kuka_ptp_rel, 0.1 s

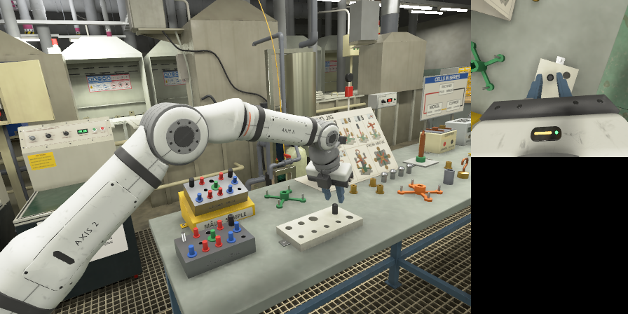R joints 12 46 60 7 50 161, 820 -169 77, 42 3 -91, 6 -100 -1, 28. Torso joints 385. Base. Camera 139 -493 415, 66 71 -26, 71 -70 -9

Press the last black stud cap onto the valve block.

; hold
